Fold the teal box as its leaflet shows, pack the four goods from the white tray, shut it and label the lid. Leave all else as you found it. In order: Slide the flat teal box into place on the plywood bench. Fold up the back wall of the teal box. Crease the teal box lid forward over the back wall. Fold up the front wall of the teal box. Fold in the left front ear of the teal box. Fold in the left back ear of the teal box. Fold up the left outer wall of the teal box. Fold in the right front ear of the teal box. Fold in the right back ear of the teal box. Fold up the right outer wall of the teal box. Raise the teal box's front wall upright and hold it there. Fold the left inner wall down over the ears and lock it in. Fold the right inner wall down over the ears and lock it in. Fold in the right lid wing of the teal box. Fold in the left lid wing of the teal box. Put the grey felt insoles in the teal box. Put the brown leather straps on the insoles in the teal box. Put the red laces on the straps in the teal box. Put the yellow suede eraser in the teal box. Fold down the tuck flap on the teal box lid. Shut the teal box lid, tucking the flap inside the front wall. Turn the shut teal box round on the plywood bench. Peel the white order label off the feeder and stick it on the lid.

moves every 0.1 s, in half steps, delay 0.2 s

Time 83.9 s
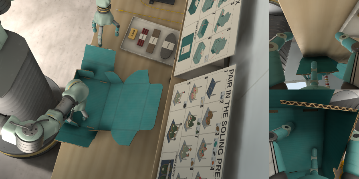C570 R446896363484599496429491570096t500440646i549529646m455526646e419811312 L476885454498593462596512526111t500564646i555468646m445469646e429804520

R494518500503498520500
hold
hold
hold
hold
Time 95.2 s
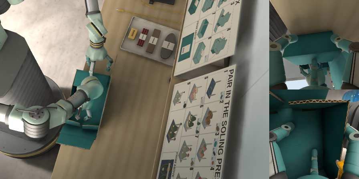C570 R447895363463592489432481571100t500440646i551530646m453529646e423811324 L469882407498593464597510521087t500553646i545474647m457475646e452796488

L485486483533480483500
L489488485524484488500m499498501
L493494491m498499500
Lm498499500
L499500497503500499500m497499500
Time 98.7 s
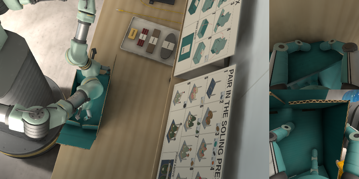C570 R447895363463592489432481571100t500440646i551530646m452529646e423811324 L475895401541591492586464535035t500523633i515492633m468481636e461799460

Li494503499
L500500500t500498500i494502499
Lt500497500i494502499
Li493502499
Lt500497500
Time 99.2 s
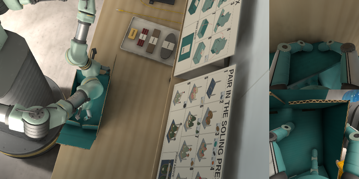C570 R447895363463592489432481571100t500440646i551530646m452529646e423811324 L475896402542591492586463535030t500519633i512495634m468481636e461799460

L503498499t500497500i493502499
Lt500497500i493502498
L503496499t500497500
L501494498t500497500
L501494498t500497500
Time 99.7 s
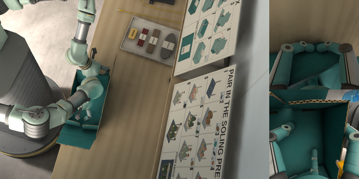C570 R447895363463592489432481571100t500440646i551530646m452529646e423811324 L475896402542591492586463535025t500515633i509497635m468481636e461799460

L501494498t500496500
L500494500t500501499
L500494500t500496496i488505491m512508496
L498494499t500491492i481508483m521513490
Lt500486490i478510477m526516485
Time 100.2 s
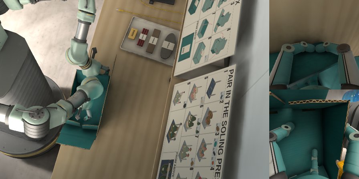C570 R447895363463592489432481571100t500440646i551530646m452529646e423811324 L475895402542590492586463535021t500512632i507498634m469481636e461798461

Lt500488491i479509479m522513487
Lt500488491m520512486
Lt500485490i477511479m519511484
Li477511479m517509486
Li476511479
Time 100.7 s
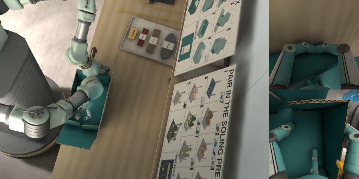C570 R447895363463592489432481571100t500440646i551530646m453529646e423811324 L475895403542591493586463535008t500509631i504500632m481490631e461798461

Lt500485489m512507491
Lt500484488
L500502496m512507491
L500512496m513507491
L498522495
L498528495
L500528496
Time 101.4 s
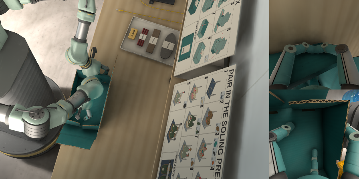C570 R447895363463592489432481571100t500440646i551530646m452529646e423811324 L475895403542590492586463535004t500508632i504499633m484491629e461799461

L500524496
L500520496t500484487
L498518495
L497520497
L497520497
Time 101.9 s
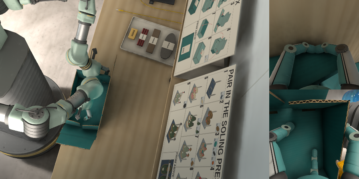C570 R447895363463592489432481571100t500440646i551530646m452529646e423811324 L475898403542590492586463535004t500508633i504500633m484492628e461801460

L497522497
L497522497
L497524497
L497524497
hold
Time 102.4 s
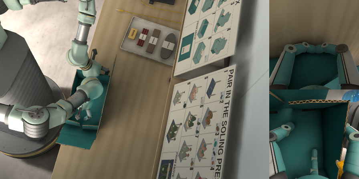C570 R447895363463592489432481571100t500439646i551530646m452529646e423811324 L475899403542591492586463535004t500508633i504500633m484492628e461802460

hold
hold
R484514498t500500501
R482502497t500499501i501500501m496501501
R481488499509500510500t500498501i504501501m494503501
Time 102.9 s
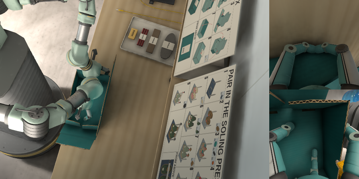C570 R447895363463592489432481571100t500439646i551530646m452528646e423811324 L475900402541591492586464536005t500508633i504500633m484492628e461803460

R480472496511500504500i505502500m494503500 L499520497m512505493
R476450495516500492500t500499501i503502500 L499512497
R476424495522500477500 L498504499
R472398495529500464500 L500496515
R470374494534502460500 L501496529m512506492
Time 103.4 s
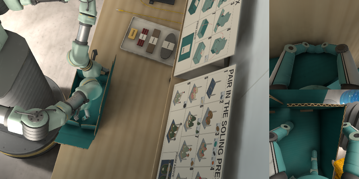C570 R445891362463593494431478569110t500437647i554531647m446531647e421807317 L476900402540591493587464535004t500508633i504500633m484492628e461803460

R476362479534502464500 L506496543i476512477e492516551
R485364457530502469500 L507498548t500485488i478511479m511506493e490518561
R497388421521502474500 L509498551t500488491i481509484m507504496
R507418391511502472500 L509500551e486520566
R514442365505502472500 L512498550e485518563
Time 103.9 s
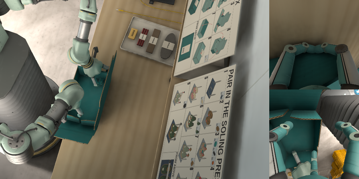C570 R442868359486598513427481565111t500436647i555532647m445531646e408795293 L477900407541591493586463535004t500508633i504499634m484491628e460804468

R514458354501504470500 L510498549e482518562
R511474349501504470500 L512498550t500486489i480511481m510506494e483510558
R507494350502502473500 L509498551t500487490i481510482m509505495
R502528361508502480500e427516445 L510500549t500489491i482509484m507504496e480512555
R499562381514500486500e419560439 L508500544t500487490i481511482m509506495e481520553
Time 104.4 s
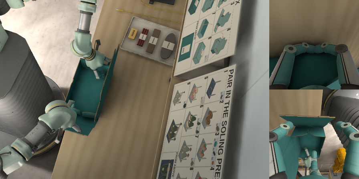C570 R445858334505598518425492566111t500436647i555532647m445531646e389791275 L479900417542591493586463535004t500508633i504499634m484490629e456806480

R498590415518500492500 L507504531498500499500t500491493i485508488m504503498
R498606445519500495500 L503510519t500492494i486507489m503502499
R499608470519500497500 L501514509t500490493i484508487m505503498
R502602484519500497500 L500518506t500489492i483510485m507505496
R501586492516500498500 L500518504t500487490i481511482m509506494
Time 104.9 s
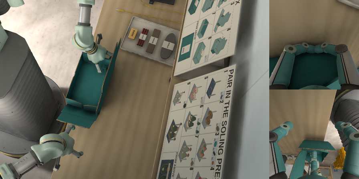C570 R446871315512596527425491565111t500436647i555532647m445531646e378804266 L480900423542590492586463535005t500508633i503498634m483490629e453808487

R501564496512500498500 Lt500485488i479512479m512507492
Lt500484487i478513477m514508491
R501496503500500500500 L501500503500500500500i477513477
hold
Li478512477
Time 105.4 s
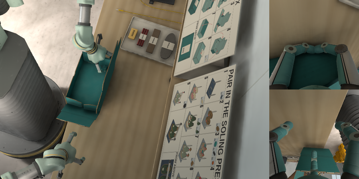C570 R446885314513593535425486564111t500436647i555532647m445531646e376812266 L480900423541591492586464535004t500507633i503499634m483491629e453809487

L499500502t500485487i478512477
Lt500486487i478511477
hold
R499504502 L499506504t500485487i478512477
R499514502501500496500 L497512507499498497500
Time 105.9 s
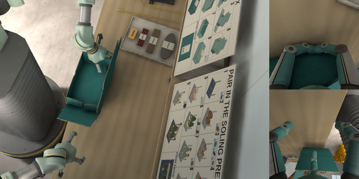C570 R446883314512593534424486564111t500436647i555532647m445531646e376811266 L480900423541591492587464535004t500507633i503498634m483490629e453808487

R499518502 L497516507499496497500
hold
R502506501 Lt500484487i477513477
hold
hold
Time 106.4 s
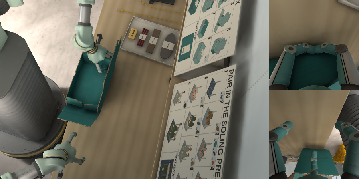C570 R446886314514593535424487564111t500436647i555532647m445531646e376813266 L480900424542591492586463536004t500507633i503499634m483491629e453809487

hold
L497514507503498499500
L497514507505498498500
L497514507508498497500
L497514507510500496500
L497514507510500496500
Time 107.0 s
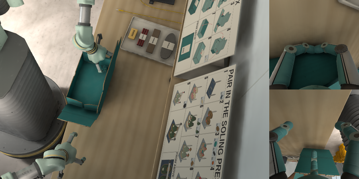C570 R446886314514593535424487564111t500436647i555532647m445531646e376813266 L480900424542591494586463535004t500507633i503499634m483491629e454809486

L497514507510500496500
L497514507508498497500
hold
hold
hold
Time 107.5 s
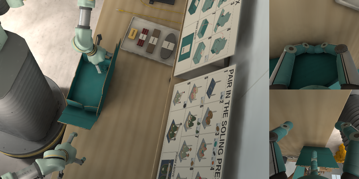C570 R446886314514593535424487564111t500436647i555532647m445531646e376813266 L480900423543590499585460533004t500507633i503499634m483491629e455808483

hold
R491498518501502498500t500506499i493496499m505497500 L498516510
R485498533501506496500i491495499 L498520510
R477498547504508495500i496498500m505497500
R478496556504510495500t500502500i496497500m505497500
R485490563m505497500
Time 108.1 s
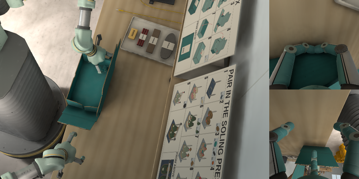C570 R445886316515592535425487565099t500441646i548528646m449529646e375813265 L480900423543590499585459532004t500507633i503499634m483491628e455808483

R496480569501506496500t500502500
R508470577501504496500t500504500m502499500
R515464581500502496500t500505500
R520462584500502496500t500502500i496498500m504498500
R522462584t500507500i489494499m511494499
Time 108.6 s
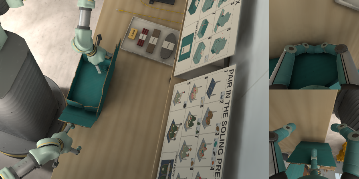C570 R444883328520591536428488568091t500445646i546526646m454526646e378814267 L480900423543590499586460532004t500507633i503499634m483491628e455808483

R523468587500500496500t500501500i500500501m499500500
R525476588500500496500m497502500e562494540
R524484590e566492546
R525490592494502498500i503502500m496502500
R527496593484502502500m497502500
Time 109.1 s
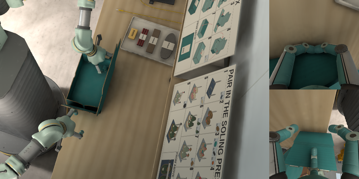C570 R448878343522591536428490569086t500448646i544525647m457525646e388812273 L480900423543590499586460532004t500507633i503499634m483491628e455808483

R530506590471502508500
R532514580461502512500
R533522567457502515500m495502501
R526520547467502513500m491503501
Rm491503501
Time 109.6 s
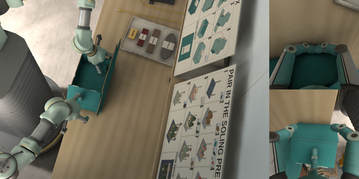C570 R453878359520595523429498570085t500448646i546526647m460525645e406807290 L480900423543590499585459532004t500507633i503499634m483491628e455808483

Rm494502501
hold
hold
hold
R502502505499500497500t500504500i497498500m501499500
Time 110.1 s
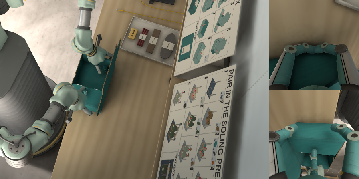C570 R455880363516598512429502571092t500448646i546526647m451528647e412805297 L480900423543590499585459532004t500507633i503499634m483491628e455808483

R506504507497500497500t500505501i496498500m503499500
R507506509498500495500t500505500
R509506510496500494500t500505500i496498500m504498500
R509506510496500494500t500505499i496497500m504497500
R509506510496500494500t500505498i496497499m504497500
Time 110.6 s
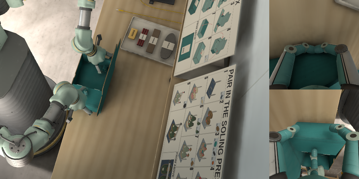C570 R456881364518598512429504570084t500453647i542524647m454527647e412805298 L480900423543590499586460532004t500507633i503499634m483491628e455808483

R509510510498502495500t500505496i496497497m504497500
R510512508499502493500t500505494i495498496m504497500
R510518506495502491500t500505494i495498494m504497500
R512524503491502490500t500505494i496498494m504497500
R511528500489502489500t500504495i496498494m504497499
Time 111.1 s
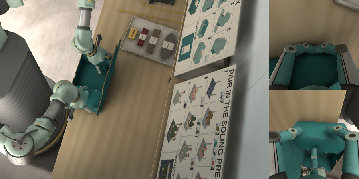C570 R458883365522597510430508571069t500461641i535520643m459525647e413807300 L480900423543590499586460532004t500507633i503499634m483491628e455808483

R512530498487502490500i496498494m504497498
R510532496487502490500i496497494m500499500
R512532496487502490500i496497496
R510530496487502490500i496497497
R511526494487502490500t500499502i496498499
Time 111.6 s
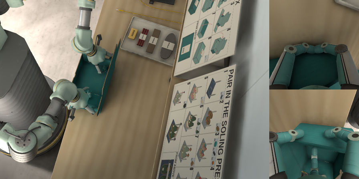C570 R460888365529596503431518570060t500465636i528516634m460524646e415809303 L480900423543590499586460532004t500507633i503499634m483491628e455808483

R511522494487502488500t500496505m500500501
R511520494487502488500i495497500
R511520494487502488500
R511518494487502490500i495497500m501500500
R510516496489502491500i495497500m501500500
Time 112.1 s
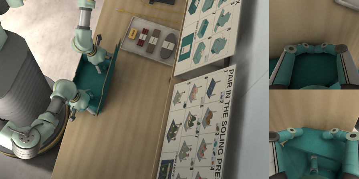C570 R463893363535593496434528569060t500461640i523513633m457525647e417811307 L480900423543590499586460532004t500507633i503499634m483491628e455808483

R508512497492502493500i495497500m500499500
R506512496494502493500i495497500m500499500
R506510496495502496500i495497500
R505508498495500496500i495497500m501500500
Ri495497500m501500500
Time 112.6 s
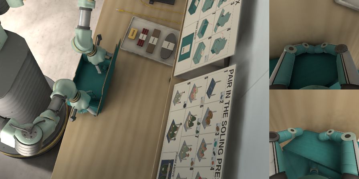C570 R464895362540591490436535569056t500462641i516509633m456525647e418812309 L480900423543590499586460532004t500507633i503499634m483491628e455808483

R501502498i495497499
Ri495498499m501500500
Ri494498499m501500500
R501500498i495498499
Ri495498499m501500500
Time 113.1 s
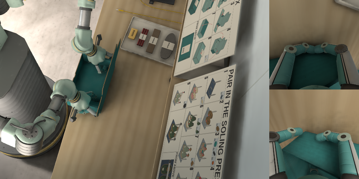C570 R465896362541590489437537568053t500461641i511505633m455526646e418812309 L480900423543590499586460532004t500507633i503499634m483491628e455808483

Ri494498499m501500500
R500498500i494498499
Rt500504497i497499497m505497500
R500496500t500511495i491496492m516491498
R500496500t500518491i485493485m528484494
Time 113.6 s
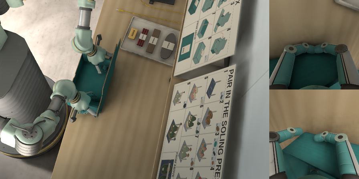C570 R465896361541590489437537568050t500462640i507503634m454526646e418812309 L480900424543590499585460532004t500507633i503499634m483491628e455808483

R500494500t500520491i481491482m535480490
R500494500t500513494i485493486m527485491
R499494497t500506494i484495488m527487490
R499494497t500501496i486498491m522490492
Rt500498498i491501497m512495497
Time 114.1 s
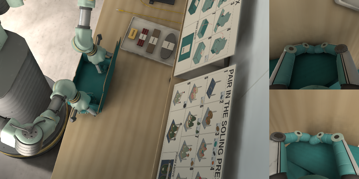C570 R465895361541590489437537568023t500481631i501495626m470515645e418812309 L480900424543590498586460532004t500507633i503499634m482491628e455808483

R498494499t500494502i497504502m501501500
Rt500490504i503507506m492507502e501494503 L498518506
Rt500494502i500506503m497504500
Rt500506497i492500495m512493494
Rt500518491i485494485m528484483
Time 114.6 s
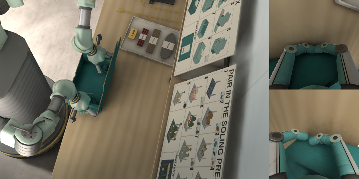C570 R465895361541590489437537568028t500472632i500498629m468518646e418811309 L480900424543590498586460532004t500507633i503499634m483491628e455808483

Ri485494485
Rt500510495i483494486m523488485
Rt500504500i488497493m513494492
Rt500506502i494500499m505499489
Rt500502503i499504502m499502492
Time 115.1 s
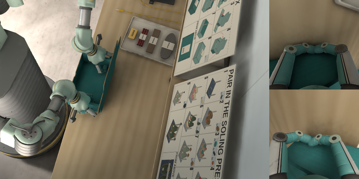C570 R464895361541590489437537568014t500484627i496494626m480510638e418811309 L480900424543590498586460533004t500507633i503499634m483492628e455808483

R501502503t500499503i502505504m495504495
R500512504i501505502
R499520504i500503501
R499526504t500503498i499502497m502498498
R499526504t500509494i492498490m512493493
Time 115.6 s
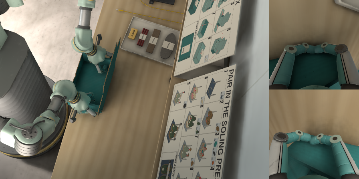C570 R465896361541590489437537568016t500483632i499497630m476514632e418812309 L480900424543590499585460533004t500508633i503499634m483492628e455808483

R500520504t500514490i486495484m518489488 L498518506501500498500
R500518504t500510493i486495489m513493492
R500520504t500505497i491498495m506497497
R500522504t500501500i495501500m500501501
R500526504t500497502i500504504m495504503
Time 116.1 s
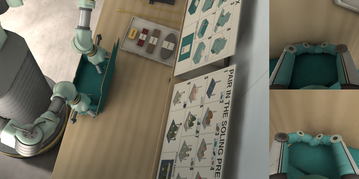C570 R464899360541591489437537568011t500486629i497496626m480510629e417814309 L480900424543590500585459533004t500508633i503499634m483492628e456808482

R500526504t500497502
R500526504i500505503
R499524502i503506502
R500526500t500507496i495502496m508496496
Rt500513492i488498488m516491491
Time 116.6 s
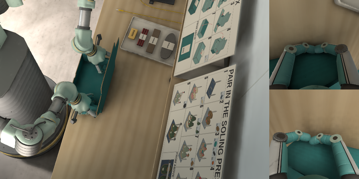C570 R464900361539591490436535569017t500482632i500496629m476514632e417815309 L480900424543590500585459533004t500508633i503499634m483492628e456808482

Rt500514491i484496485m518490489
Rt500508495i485496489m507496496
Rt500502499i490499495m501499500
Rt500498501i495502499m495502502
Rt500496502i498504501m493504503
hold
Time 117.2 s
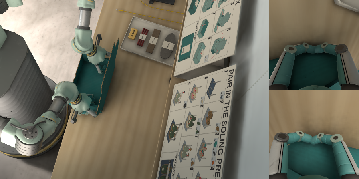C570 R464900361538592490436534569011t500485630i500497629m481511629e418815310 L480900424543590500585459533004t500508633i503499634m483492628e456808482

Ri502507502
Rt500503498i497504498m503499499
Rt500509494i490500491m512493493
Rt500514490i483495483m519489488
Rt500512493m515491491
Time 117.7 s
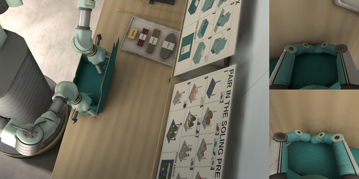C570 R465900361538592490436534569012t500485630i502498630m479512630e418815310 L480900424543590500585459533004t500507633i503499634m483492628e456808482

Rt500506496i484496489m506497497
Rt500502499i489499494m500500501
Rt500497501i494502499m495503503
Rt500495502i497504501m492505504
R501516498 L499514504
R499506497t500498501i500506501 L499506504
R499502491t500506497i493501494m506497496 L499502497
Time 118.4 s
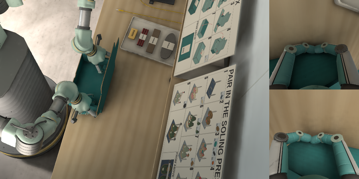C570 R464900361538592489436534569015t500483631i501497630m478513631e418815310 L480900424543590500585459533004t500508633i503499634m483492628e456808482

R502502479t500512493i486497487m515491491 L502500486
R503502467t500514491i483494483m518489488 L502502473
R505502457t500509494i483493485m511494494 L505502461
R505502450t500503498i487496491m504498498 L505502455
R506502448t500499500i492499496m499501501 L504502452
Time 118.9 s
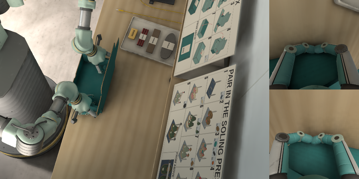C570 R465900360539592488436536568007t500488629i501499630m482510628e417814308 L481900423543590500585459533004t500507633i503499634m483491628e456808480

R505504450t500495502i497502500m494504503 L504502452e513506451
R505504450t500495502i498502500m493504503 L504502454e512504453
R504504452 L505502455
R505504450t500504498i494499494m505497498 L506502453
R505504450t500511493i488495486m514491491 L506502453
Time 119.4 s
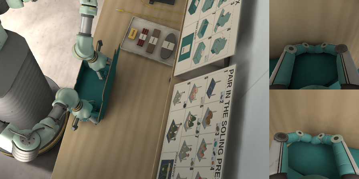C570 R466900351539591488437536568014t500483631i500499631m477514632e414814302 L482900415543590500585459533004t500507633i503499634m483491628e459808472

R505504450t500514491i484493482m518489488 L506502453
R504504452t500509495i483493485m511493493 L506504453
R506502453t500503498i488496491m505497497 L505510455
R503502460t500499500i493499496m500501500 L502514462
Rt500495502i498502500m494504502
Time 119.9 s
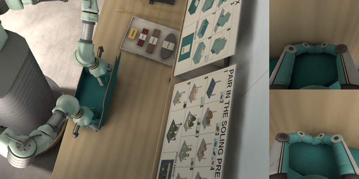C570 R468900343539591488437536569007t500488629i500499630m481510629e411814297 L483900406543590500585459533004t500507633i503499634m483491628e460809464

R500504483t500495502i499503500m494504502 L500514485
Rm495503502
Rt500504498i495500494m505497498
Rt500511493i488495487m514492492
Rt500514491i485493482m518490488
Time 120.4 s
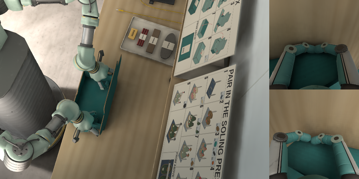C570 R468900340540591488437537568015t500482631i500500631m476514632e410814295 L484900403543590500585459533004t500508633i503499634m483492628e461810462

Rt500510493i482491483m514492491
Rt500505497i486494489m507496496
Rt500501500i491497495m502499499
Rt500496502i496501499m497503502
R500504496t500494503i499503501m494504503
Rt500495502
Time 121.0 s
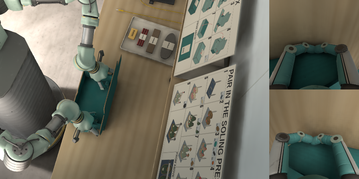C570 R468900339539591488437537568009t500487629i499499630m481511630e410814295 L484900403543590500585459533004t500508633i503499634m483492628e461810462

Rt500500499i499503498m499500500
Rt500508495i492498491m510494494
Rt500514491i485494483m518490488
Ri485493484
Rt500506497i485494488m509495495
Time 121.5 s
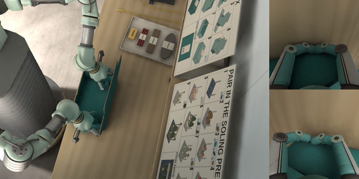C570 R468900339540591488437537568009t500486629i500499629m480511630e410814295 L484900403543590500585459533004t500508633i503499634m483492628e461810462

Rt500501499i489497493m504498498
Rt500497501i494500498m498502501
Rt500494503i499503501m494504503
hold
R499502497t500495504i502505503m495503503
R497500497t500488510i516512511m493505508
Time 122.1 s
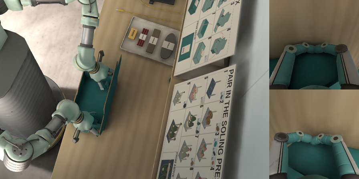C570 R468899339540591488437537568013t500484630i499499630m478512631e410814295 L484900403543590500585459533004t500508633i503499634m483492628e461810462

R497496497t500478513i532521515m488507513
R498494495t500476511i537522513
R497492497t500482506i532518508m489507509
R495496496i531517506m491506505
R493490497t500497501i531518505m495503502
